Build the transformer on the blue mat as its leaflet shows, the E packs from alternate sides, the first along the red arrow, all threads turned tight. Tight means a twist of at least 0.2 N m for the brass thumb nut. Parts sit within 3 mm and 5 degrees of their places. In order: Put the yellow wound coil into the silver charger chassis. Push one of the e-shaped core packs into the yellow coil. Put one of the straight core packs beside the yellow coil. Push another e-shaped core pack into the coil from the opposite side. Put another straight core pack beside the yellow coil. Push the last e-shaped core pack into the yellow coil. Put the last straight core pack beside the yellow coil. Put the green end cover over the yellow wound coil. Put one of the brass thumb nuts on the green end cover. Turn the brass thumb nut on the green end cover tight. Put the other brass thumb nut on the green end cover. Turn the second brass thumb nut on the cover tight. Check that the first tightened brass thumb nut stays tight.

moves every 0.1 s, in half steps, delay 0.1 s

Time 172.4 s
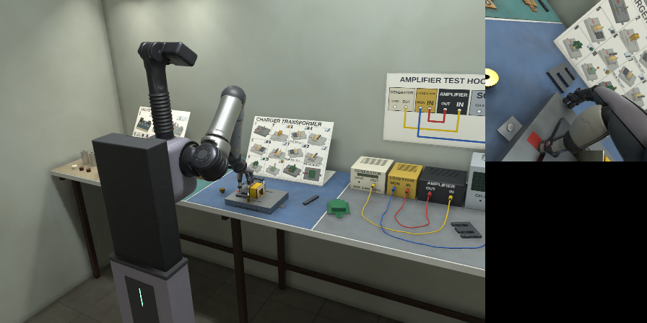C520 R492679660500600501552499586067t514499605i520579605m505579605r491534555e487569607

R537500475t497500500
R531498479
R520498486
Rt497500499
Rt497500499
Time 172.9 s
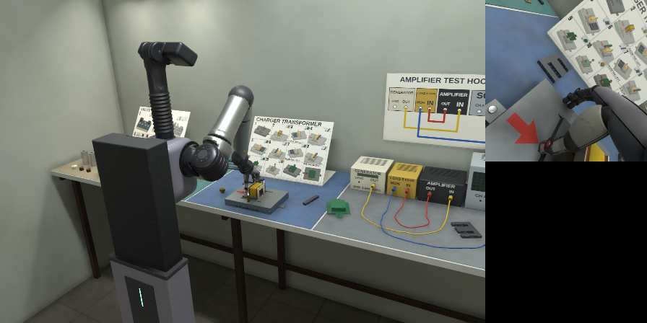C520 R499679656500600500552500586067t514499605i520579605m505579605r491534555e494568604

hold
Rt498500500
Rt498500500
R496490500
R490468505
R489440507500502500500e461454479
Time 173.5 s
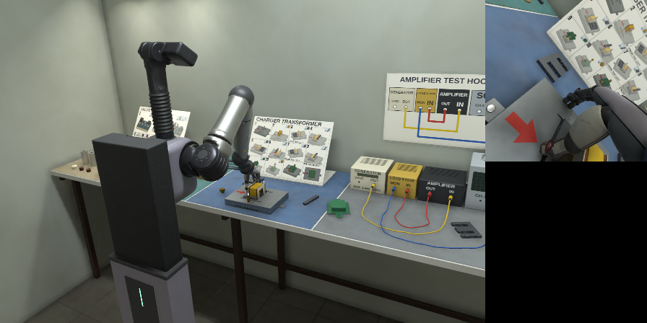C520 R499679656500600500552500586067t511500604i520579605m505579605r491534555e494568603

R497408503501506498500t501500500e437430462
R510386495503512499500
R524376487505520498500
R535386481508528496500t501508500i500493500m500493500
R542416479510536495500t501514500i500488500m500488500
